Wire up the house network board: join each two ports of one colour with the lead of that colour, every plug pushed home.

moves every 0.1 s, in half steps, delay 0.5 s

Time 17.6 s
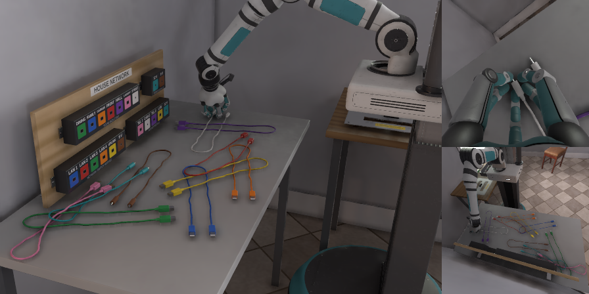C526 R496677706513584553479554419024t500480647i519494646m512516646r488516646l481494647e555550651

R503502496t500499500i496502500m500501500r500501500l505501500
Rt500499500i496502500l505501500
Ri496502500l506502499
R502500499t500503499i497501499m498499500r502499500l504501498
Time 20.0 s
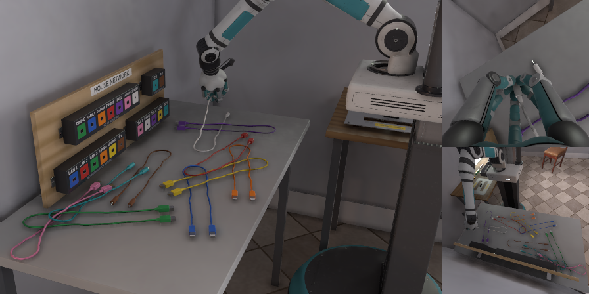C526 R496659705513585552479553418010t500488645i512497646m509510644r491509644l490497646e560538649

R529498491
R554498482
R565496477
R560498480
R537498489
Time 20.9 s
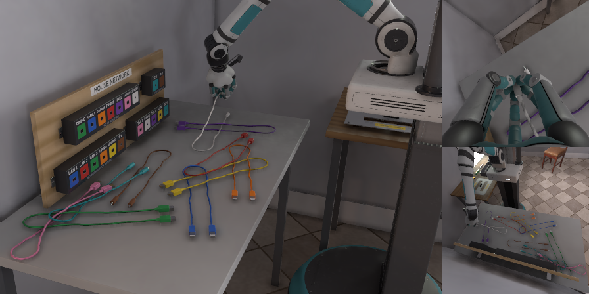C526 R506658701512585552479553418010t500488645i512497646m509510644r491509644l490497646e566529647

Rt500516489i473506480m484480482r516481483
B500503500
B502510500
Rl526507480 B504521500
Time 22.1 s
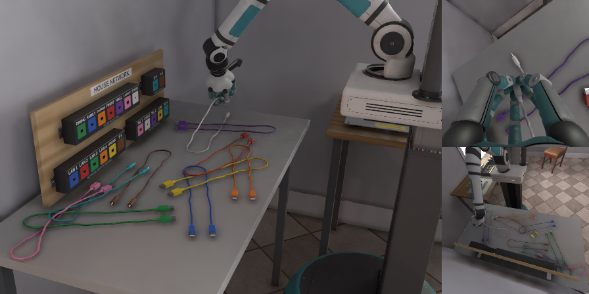C526 R499658683513585551479553418010t500488645i512497646m509510644r492509644l490497646e556529629

B509559501
B509553501
R504498503 B508545501
B506536501
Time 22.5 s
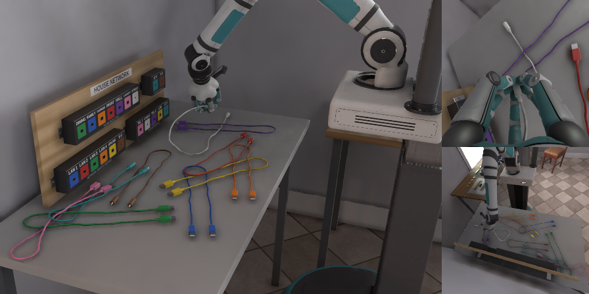C526 R485658658512585552480553418010t500488645i512497646m509510644r492509644l490497646e542529605

B504526501
B502515501
hold
hold
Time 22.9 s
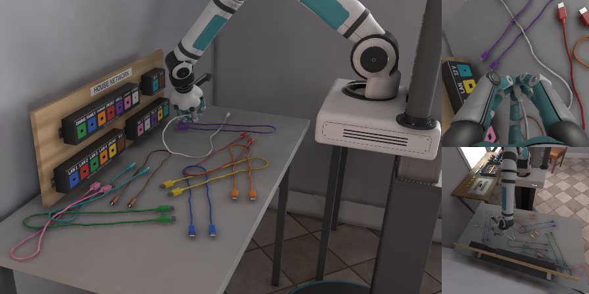C526 R472658637512585552480553418010t500488645i512497646m509510644r492509644l490497646e530529584

hold
hold
hold
hold
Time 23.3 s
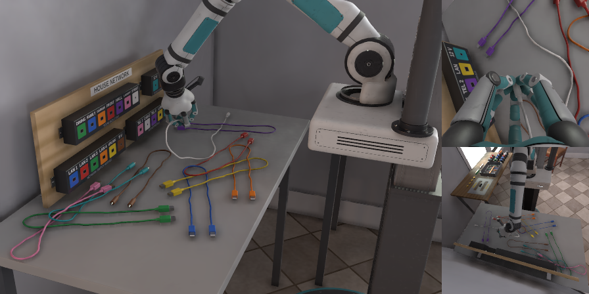C526 R469658630512585552480553418010t500488645i512497646m509510644r492509644l490497646e527529577

hold
hold
hold
R504498503 B500501500
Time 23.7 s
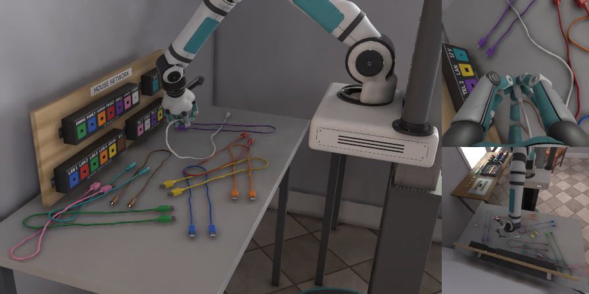C526 R469658630512585552480553418010t500488645i512497646m509510644r492509644l490497646e527529577

R506498506 B500502500
R507498508 B501504500
R508498510 B501506500
R509498511 B501507500
R510498515 B501508500
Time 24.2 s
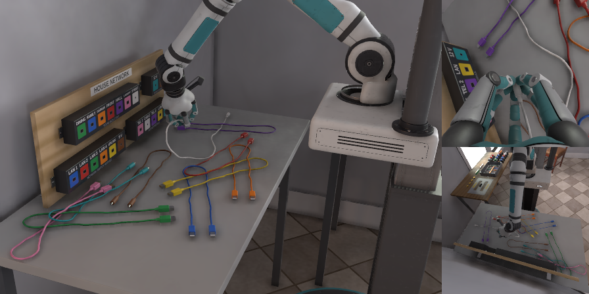C526 R469658630512585552480553418010t500488645i512497646m509510644r492509644l490497646e526529577

R511498517 B502509500
R511498519 B502511500
R512498521 B502512500
R514498522 B502513500
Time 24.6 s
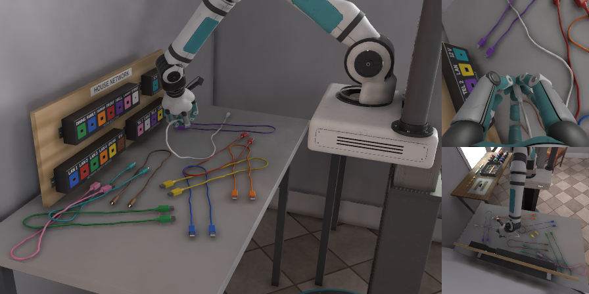C526 R469658630512585552480553418010t500488645i512497646m509510644r492509644l490497646e526528576

R518498524 B502513500
R517498527 B502514499
R517498527 B503515499
R517498527 B503516500
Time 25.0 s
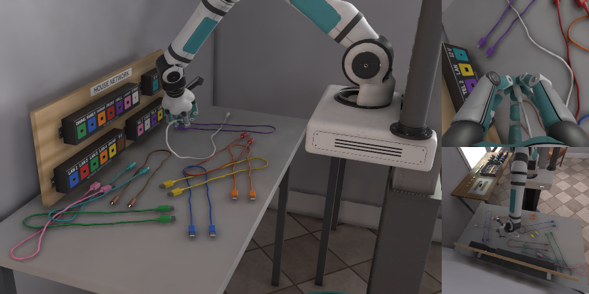C526 R469658630512585552480553418010t500488645i512497646m509510644r492509644l490497646e525528574

R517498527 B503516500
R517498527i473505480m483481482 B503516500
R518498529 B503516500
R518498529 B502516500
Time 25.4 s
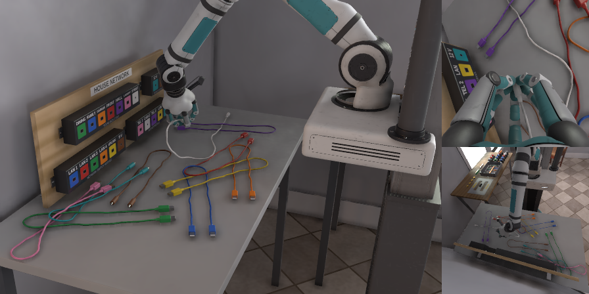C526 R469658630512585552480553418010t500488645i512497646m509510644r492509644l490497646e523528572

R518498529 B502516500
R518498529 B503516500
R517498527 B503516500
R516498525 B503516499
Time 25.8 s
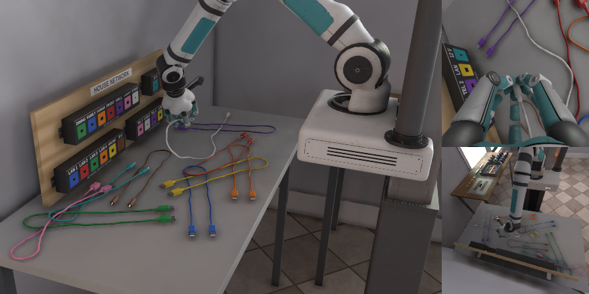C526 R469658630512585552480553418010t500488645i512497646m509510644r492509644l490497646e521527568

R516498525 B502515499
R516498525 B502514500
R514498522 B502512500
R513498520 B502512500
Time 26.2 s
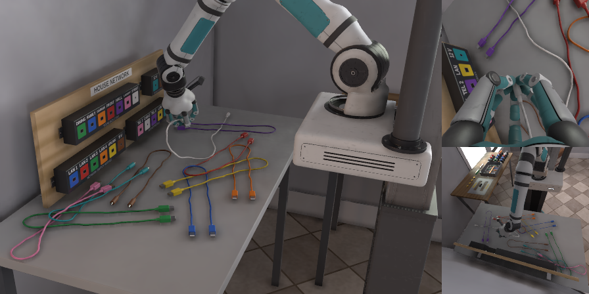C526 R469658630512585552480553418010t500487645i512497646m509510644r492509644l490497646e520527565

R513498520 B502511500
R511498517 B502510500
R510498513 B502508500
R510500513 B501507500
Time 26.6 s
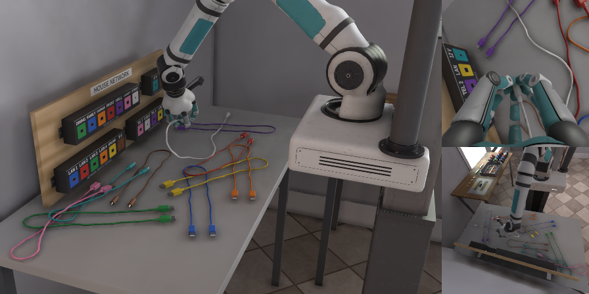C526 R469658630512585552480553418010t500488645i512497646m509510644r492509644l490497646e518527563

R509498511 B501506500
R507498508 B501504500
R505498504 B500503500
hold
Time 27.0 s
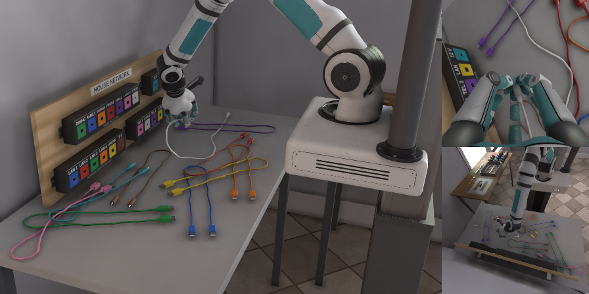C526 R469658630512585552480553418010t500487645i512497646m509510644r492509644l490497646e517527561

hold
hold
R501498502500504500500l526506481
R501498502497528502500t500519487i470506476m481478478r518479479l530508476
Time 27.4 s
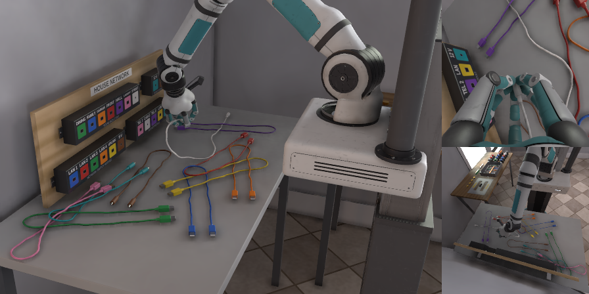C526 R469658630512585552480553418010t500487645i512497646m509510644r492509644l490497646e517528560

R498500501493554504500t500520486i469507475m480477477r519478478l531508475
R497500502490574506500
R496500505490586508500
R498500505491590509500
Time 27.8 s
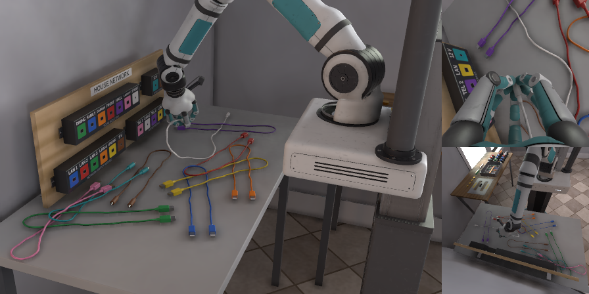C526 R469658630513585552479553418010t500487645i512497646m509510644r491509644l490497646e517528560

R498500505491592512500
R500500504493592513500
R500500504496592514500
R500500504498590513500
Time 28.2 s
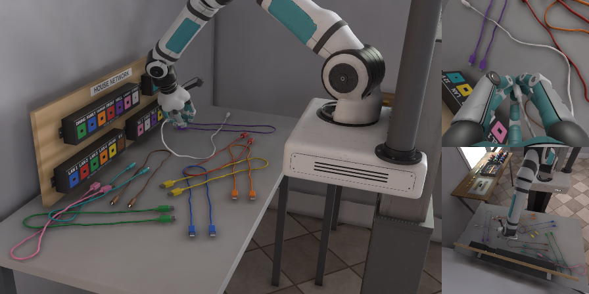C526 R469658630532588534438547437009t500488645i512497646m509510644r492509644l490496646e512536564

R503498505501590513500
R502500503503592514500
R501500502505592513500
R501500502505592509500
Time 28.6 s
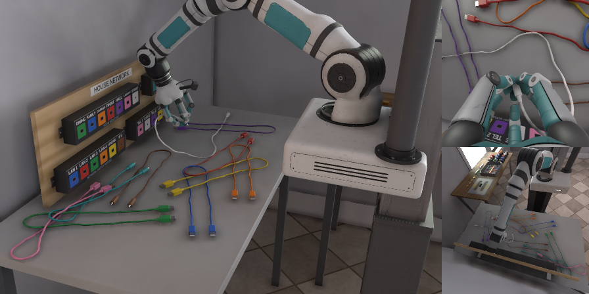C526 R468659630537593505408537491009t500488645i512497646m509509644r492509644l490496646e512546572

R504500503502592503500
R501502502496592497500
R502502503488590495500
R502504503477588497500
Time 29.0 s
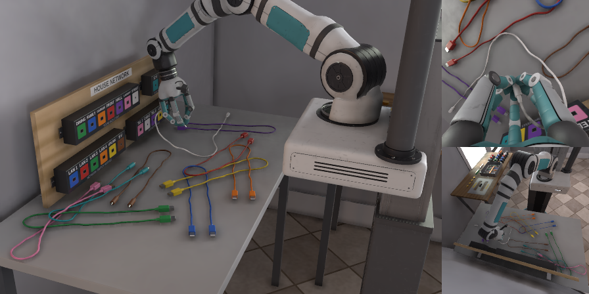C526 R468659631523596485420528554009t500488645i512497646m509509644r492509644l490496646e516548578

R502504503470588499500
R504506503465586503500
R505504502466586510500
R504504500469586515500
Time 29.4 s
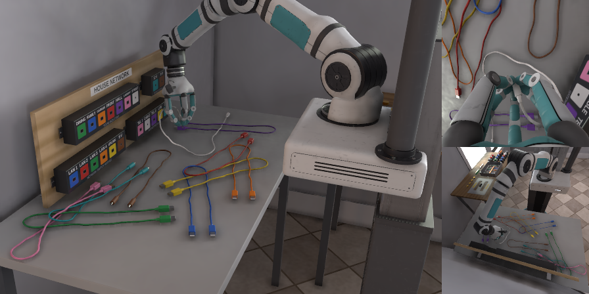C526 R467660631509595471473531591009t500488645i512497646m509509644r492509644l490496646e520549582

R504504500471586518500
R505504497474586524500
R504504495479584528500
R504504495485574527500
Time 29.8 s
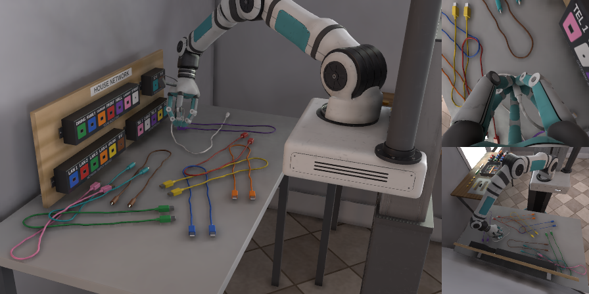C526 R467661631481585451531552579009t500488645i512497646m509509644r492509644l490496646e527553590

R504504495493564524500
R503504494495560524500
R502504495497558523500
R500502496500554521500
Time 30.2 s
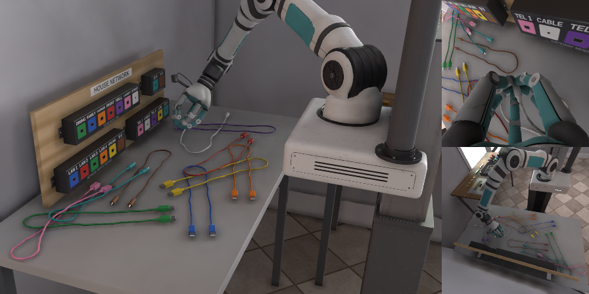C526 R466662632438569462559573535009t500488645i512497646m509509644r492509644l490496646e537546592

R495502496502552520500
R471504505503552521500
R443506516504548520500
R432510522504534511500
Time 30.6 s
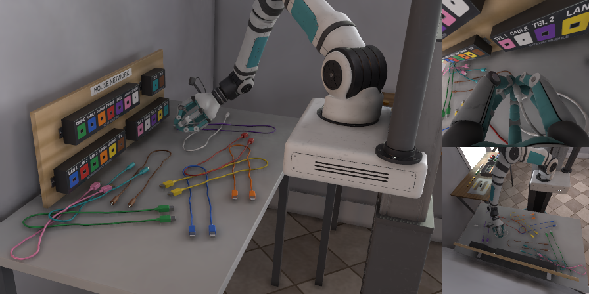C526 R466663632416554493554584504009t500488645i512497646m509509644r492509644l490496646e540540591

R435510523
R451508518501504502500
R467506511
R482502505
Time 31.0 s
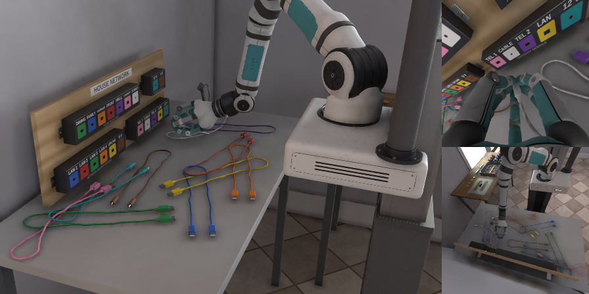C526 R459664634413541526540591488009t500488645i512497646m509509644r492509644l490496646e533542588

R494500501
hold
hold
hold
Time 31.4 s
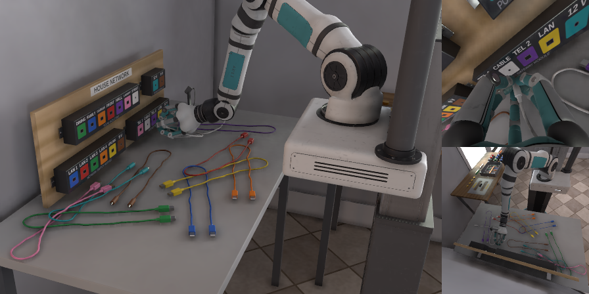C526 R448666639414540532537592486009t500488645i512497646m509509644r492509644l490496646e526548586

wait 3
R501496497
hold
hold
R490498499502500508500
R479496500504498511500t500525481i463508466m477472469r522474471l536511466
R481496499504498507500t500526480i462509464m477471467r523472469l538511464
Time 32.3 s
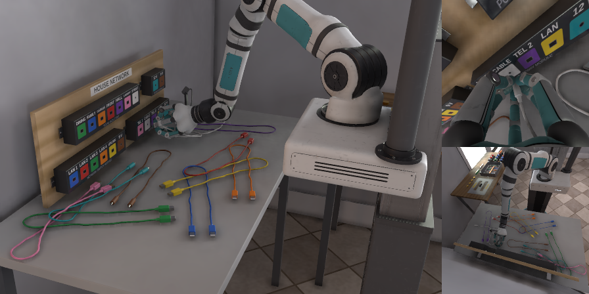C526 R447667639414540532537592486009t500488645i512497646m509509644r492509644l490496646e525548586

R489496501502500503500t500526479i462509463m477471466r523472468l538511463
R494498501
R496498500
R494496501
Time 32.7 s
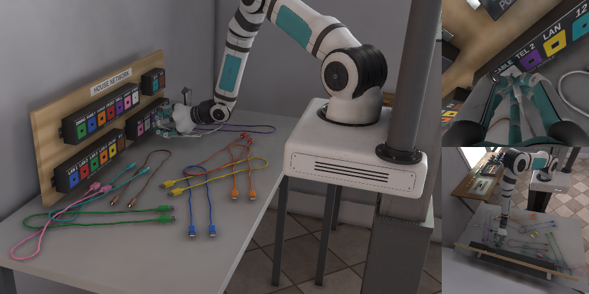C526 R445666639412535532533594487009t500488645i512497646m509509644r492509644l490496646e524550586

R490498503
R486498503
R484496504
R482496505t500525481i463509466m476472467l538510464
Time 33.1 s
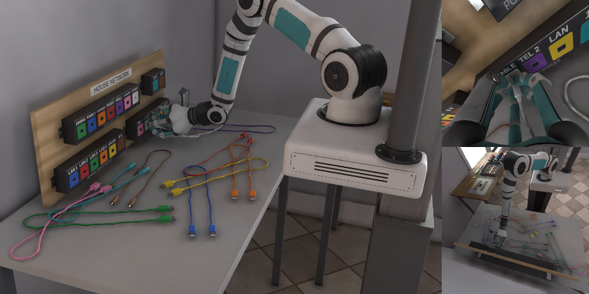C526 R443666639412534533532594488008t500488644i511496645m509509643r492508644l490497646e523551586

Rt500526480i463512465m477472469l538512462
hold
hold
R495498503
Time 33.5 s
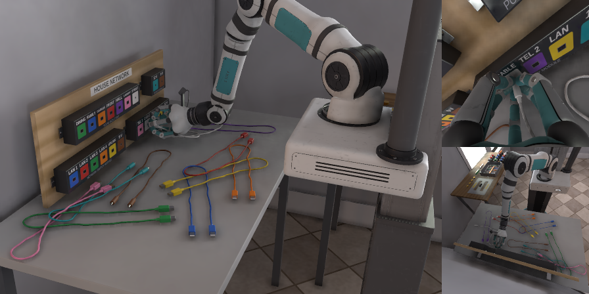C526 R443666639412534533532594488008t500489644i511497645m509509643r492509644l490497646e523552586

R505498497
R513498495
R517498493
R515496494
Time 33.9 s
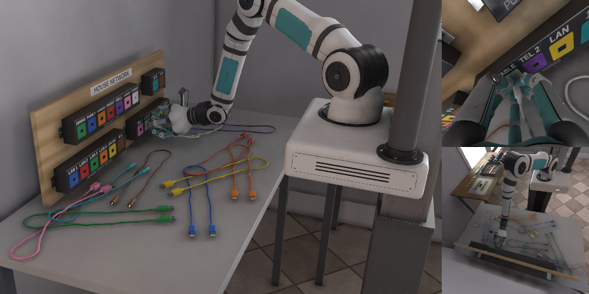C526 R443666639412534533532594488008t500489644i511498645m509509644r492509644l490497645e523552586

R511496496
hold
hold
hold
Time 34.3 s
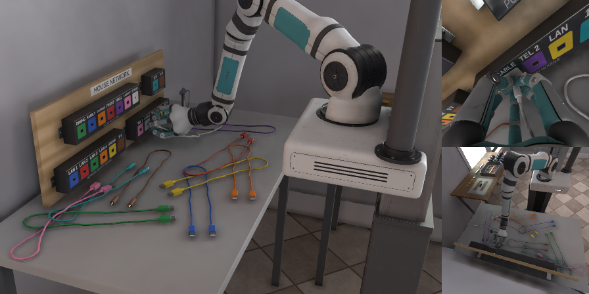C526 R444666638412534533532594488008t500489644i511497645m509509644r492509644l490497645e524551586

hold
hold
R495500503499498498500
R490500506498496497500
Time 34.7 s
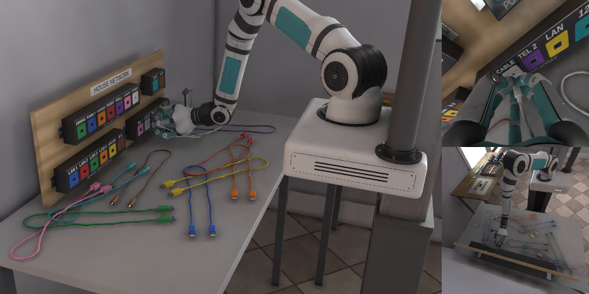C526 R446666638412534533532594488008t500489644i511497645m509509644r492509644l490497645e524550587

R489498504499496498500
R492498502
R494498501
R494496501
R494496501
R492496502
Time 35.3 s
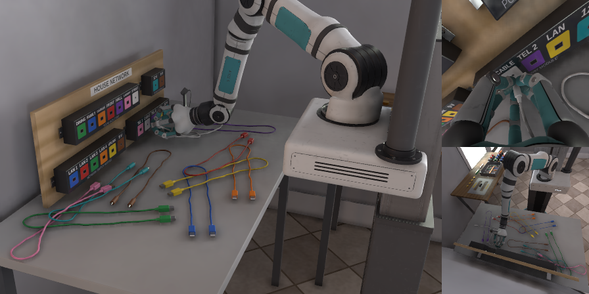C526 R444666639412535531533594488008t500489644i511497645m509509644r492509644l490497645e524551587

R490496503
R491496505
R491494505
R491494505
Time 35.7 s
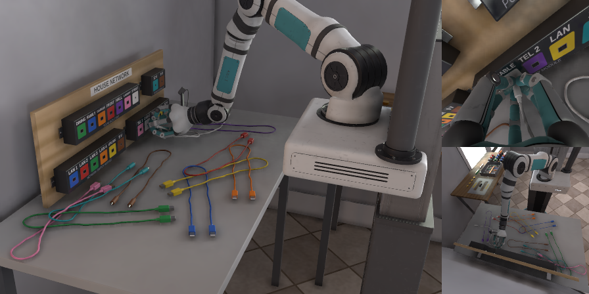C526 R443667639412536530533593488008t500489644i511497645m509509644r492509644l490497645e524552587

R495496503
hold
hold
R498496501t500514491i479507484m487484486r513484486l522507484
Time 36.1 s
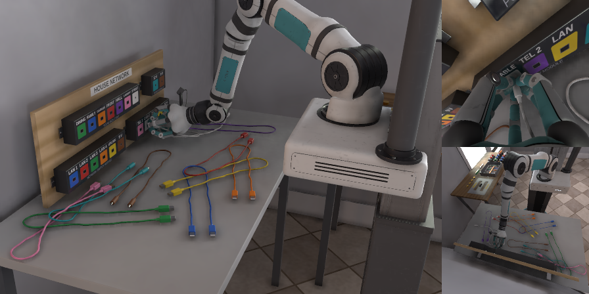C526 R441667640412536530534593488008t500489644i511497645m509509644r492509644l490497645e523552586

R502498499t500500501i499500500m500499500r500499500l501500500
R508498498t500499500i501500500m500501500r500501500l499500500
R511500496500500500500
R515500494499502498500t500500498i500500499m500500499r500500499l500500499
R518500492t500500499i500500499m500500499r500500499
R518498495t500497499i504499499m503504500r498503500l496499499
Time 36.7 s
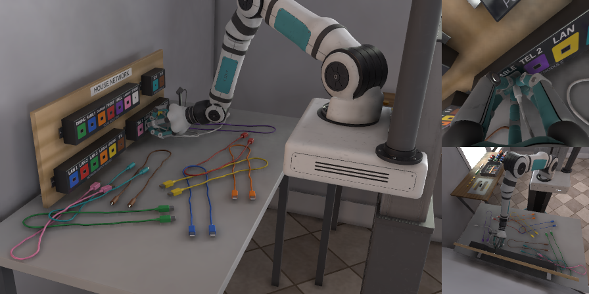C526 R441667640412536530534593488009t500489644i512497645m509510644r491509644l490497646e523552586

R518498495501500497500t500492501i508497500m504507501r496507501l490497499
R515500494t500491502i508497501m504508502r496508502l489497500
R513500495t500494502m502505502r498505502l493498501
R510498497
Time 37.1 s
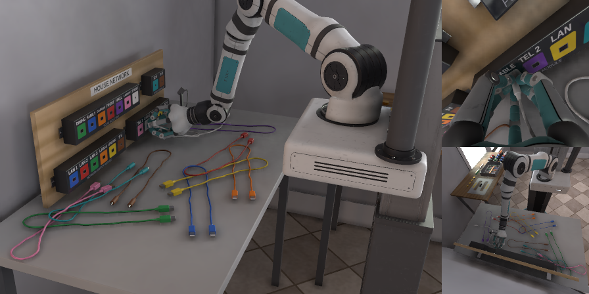C526 R443667639412536531534593488013t500486645i514496646m510511644r490511645l487496646e524551587

Rr500501501
R501498497
hold
hold
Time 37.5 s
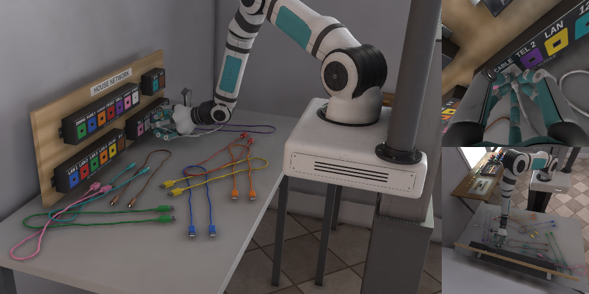C526 R447667638412537531535593488028t500478646i520494646m514517645r487517646l479494646e525550587

hold
Rt500503500i498500500m498498500r502497499l503501500
Rt500504500i496501500m497497500r503496499l504501500
Rt500504500r503496500l505501500
Rt500504500i496501500m497496500r503497500l505501500
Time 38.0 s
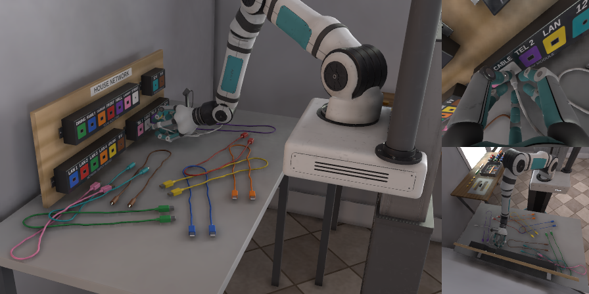C526 R447667638412537531535593488030t500477646i522493646m514519646r487518647l478493646e525550587

Rt500504500i496501500m497496500r502497500l505501500
Rt500504500i496501500r503496500l505502500
Rt500504500i496501500m497496500r503496500l505502500
Rt500505500i496501500m497496500r503496500l505502500
Rt500499500i496501500m497496500r503496500l505502500
Rt500499500i495502500m497496500r503496500l501500499
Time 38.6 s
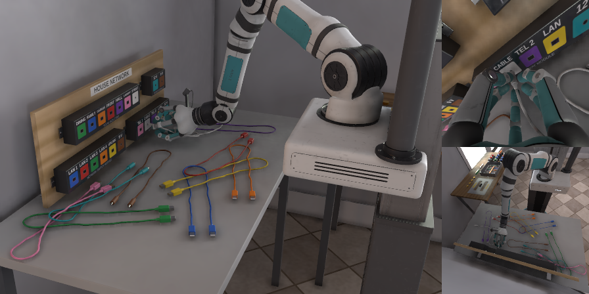C526 R447667638412537531535593488021t500482646i518494646m511515646r490514647l483494647e525550587

Ri495502500m497495500r503495500
Ri500500499m496495499r501499499l500500499
Rt500514492i481507486m488484486r512483485l522507486
Rt500527481i465512468m479471467r523470466l538513468
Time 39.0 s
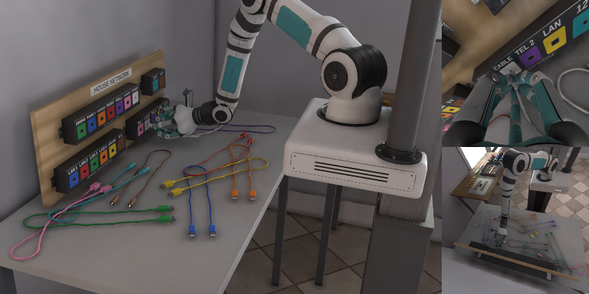C526 R447667638412537531535593488011t500486647i514495647m508511647r493510647l487496647e525550587

Rt500531476i460514460m476467458r525466458l543514459
Rl541513459
Rt500531473i459513455m475466453r526464453l543513453
Rt500532472i458514453m474465451r526464451l544513451
